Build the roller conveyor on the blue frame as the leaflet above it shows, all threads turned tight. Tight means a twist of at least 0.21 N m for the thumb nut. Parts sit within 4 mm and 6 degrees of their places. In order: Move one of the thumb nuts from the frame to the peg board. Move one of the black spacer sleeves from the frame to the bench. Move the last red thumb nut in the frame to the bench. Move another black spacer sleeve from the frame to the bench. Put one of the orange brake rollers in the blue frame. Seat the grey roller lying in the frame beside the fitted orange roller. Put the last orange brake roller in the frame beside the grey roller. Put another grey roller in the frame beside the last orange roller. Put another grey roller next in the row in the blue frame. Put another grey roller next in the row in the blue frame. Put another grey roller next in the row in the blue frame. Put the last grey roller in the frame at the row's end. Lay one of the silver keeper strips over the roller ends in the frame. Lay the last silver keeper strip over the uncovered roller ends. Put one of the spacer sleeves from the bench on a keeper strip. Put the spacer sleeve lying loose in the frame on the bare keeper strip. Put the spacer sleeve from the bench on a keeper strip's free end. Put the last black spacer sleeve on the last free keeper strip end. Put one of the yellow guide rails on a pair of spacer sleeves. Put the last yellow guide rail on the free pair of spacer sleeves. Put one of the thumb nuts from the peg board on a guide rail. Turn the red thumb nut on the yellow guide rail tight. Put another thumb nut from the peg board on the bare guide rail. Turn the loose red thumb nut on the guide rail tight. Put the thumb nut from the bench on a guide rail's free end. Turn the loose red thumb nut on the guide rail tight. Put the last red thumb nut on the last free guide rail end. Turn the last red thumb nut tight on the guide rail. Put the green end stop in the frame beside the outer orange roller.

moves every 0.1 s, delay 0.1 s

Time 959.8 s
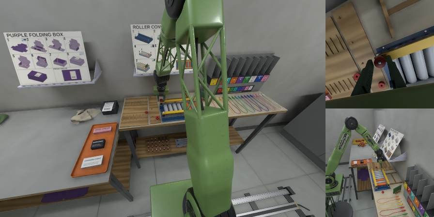C542 R499642423498599516600501508034e518490343

hold
R500500500
R501500500500504501484
R500500500500519503500
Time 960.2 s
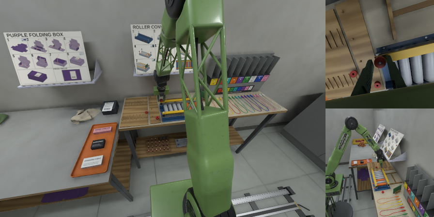C542 R499642424498599516600500510034e518490343

R500500500499533505500
R500500500499539506500
R500500500499540507500
R500500500499541507500
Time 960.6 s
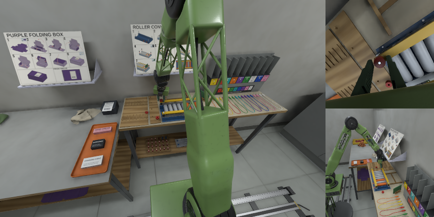C542 R499643424498599516592508462031e518490343

R500500500499541506500
R500500500499540507500
R500500500499540507500
R501500500500541507500
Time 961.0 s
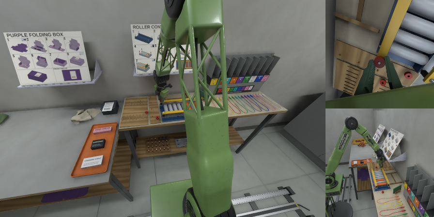C542 R499643424499599516553514417026e518490343

R501500500500541507500
R501500500500540508500
R501500499500540507500
R501500499500541507500
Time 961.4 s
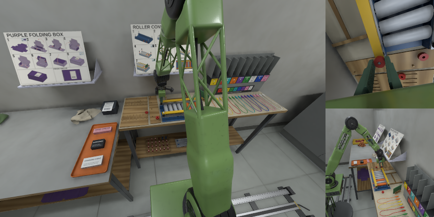C542 R499642424498599515495515401026e518490343

R501501499500541507500
R501501499499541507500
R501501499499540506500
R501501499499540506500
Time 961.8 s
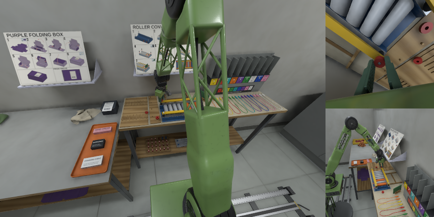C542 R499642424498599516438511423026e518490343

R501501499499540506500
R500501498499541507490
R500500499499541507500
R500501498498540507500
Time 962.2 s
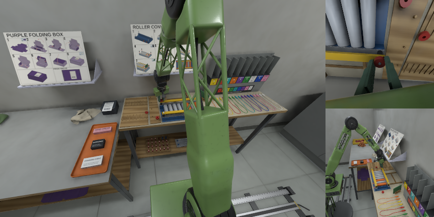C542 R499643424498599517404503472025e518490343

R500500498498540507500
R500500499499541508500
R499500499499541508500
R499500499499540509500
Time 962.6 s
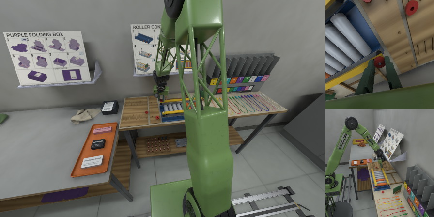C542 R499643424500599516405495532025e518491343

R499500499500540509500
R500500499500541509500
R500500499500541508500
R500500499500541508500
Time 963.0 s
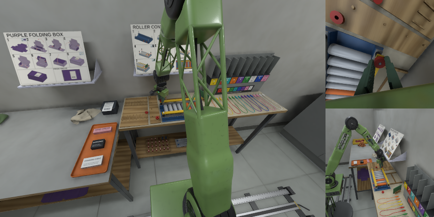C542 R499643424499599515448487584026e518491343

R500500499500537507500
R500500499501522505500
hold
hold
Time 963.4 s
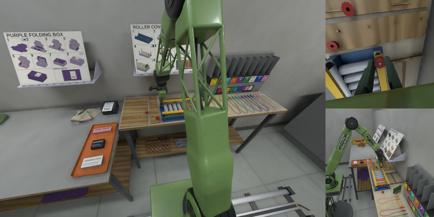C542 R499643424499599516480484597026e518490343

R500500499
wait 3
R500500499500517503500
R500500499500534506500
R500500499500533506500
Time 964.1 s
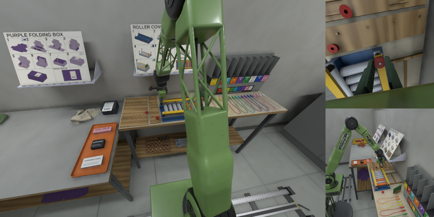C542 R499643424499599516497484599026e518490343

R500500499500518504500
hold
hold
hold
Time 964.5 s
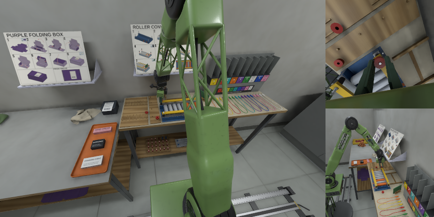C542 R499643424498599516520485597026e518490343

hold
hold
R500500499500518503500
R500500499499535506500
R500500499499534506500
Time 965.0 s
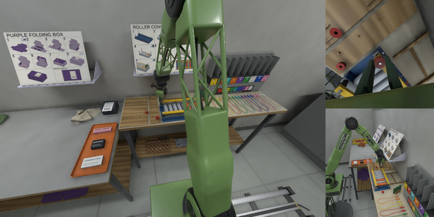C542 R499643424498599515543487589027e518490343

R500501499500519503500
hold
hold
hold
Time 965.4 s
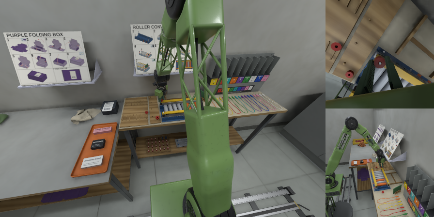C542 R499643424498599515557489582027e518490343

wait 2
R500501499500518502500
R500501499500535505500
R500501499500533505500
R500501499500518503500
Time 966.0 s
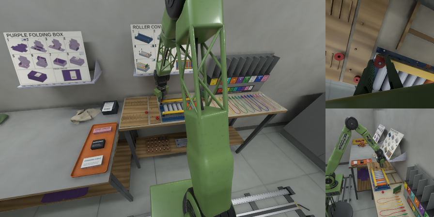C542 R499643424498599516582493556026e518490343

hold
hold
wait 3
R500501499501499499510
hold
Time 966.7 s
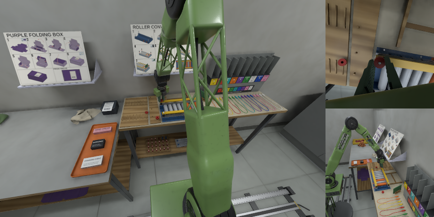C542 R499643424498599516585494552025e518490343

hold
hold
R500495500500499500500
R499486498500497500500
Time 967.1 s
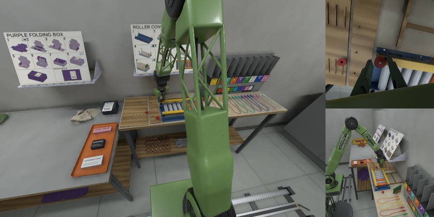C542 R499643423498599516585493553036e518490342

R499484494500493499500
R498491490499488498500
R497499489499484497500
R497501487499482497500
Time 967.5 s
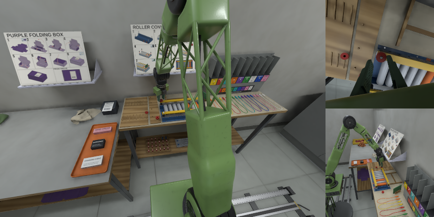C542 R498638420498599515577492563036e519488338

R497502487499481497500
R497503487499481497500
R497503488499482497500
R497502487499482497500
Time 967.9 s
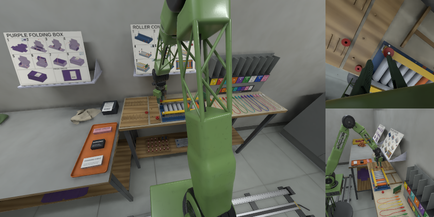C542 R496639415499599513556490582036e518487336

R497502487499482497500
R497502487499482498500
R497502488499482498500
R497502488499482497500
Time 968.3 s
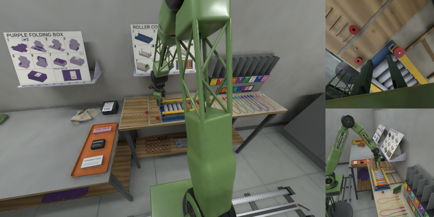C542 R495640409499599512531489595036e517486334

R497502487499482497500
R498502487499482497500
R498502488499482497500
R497502488499482497500
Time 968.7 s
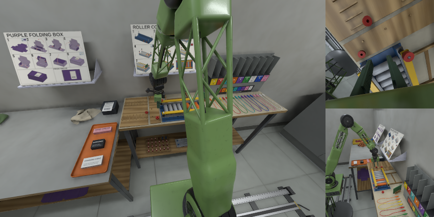C542 R494641404501599510503490599036e515485332

R497502488499482497500
R497503488499482497500
R498503488499482497500
R498504488499482497500
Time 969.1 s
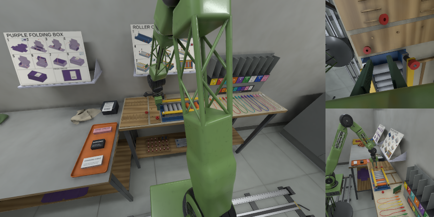C542 R492642399502600509476491597036e514484330

R498504489499482497500
R497505490498482497500
R498505490499482497500
R499506491499482497500
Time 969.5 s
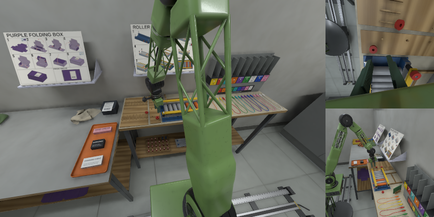C542 R491644394504600508450495587036e512484329

R499507492499483498500
R498507494499484498500
R498507494499486498500
R499506495499489498500
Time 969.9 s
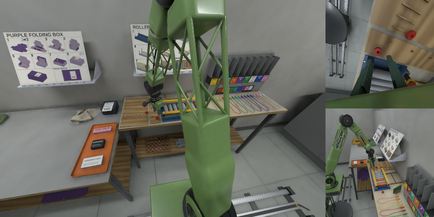C542 R490646391506599509430498571036e510485330

R500505497500492498500
R500503498500494499500
R500502499
R500501501500499500500
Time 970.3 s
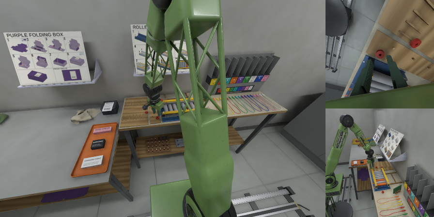C542 R490648390507599509422500563036e509486331

hold
R500500500
hold
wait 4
R500510501500500500503
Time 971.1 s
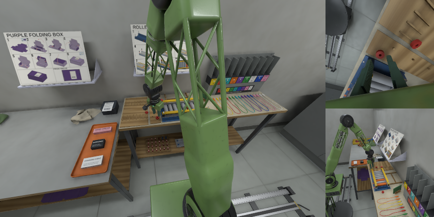C542 R490649390507599509422500562036e509486331

R500520502499500500500
R501524502
R501521501
R501515500
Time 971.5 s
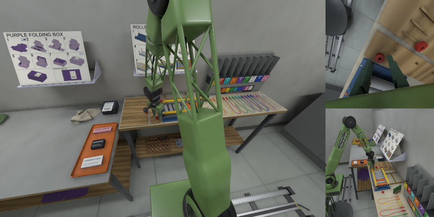C542 R491657390507599508422500563039e506490339

R500511501
hold
hold
hold
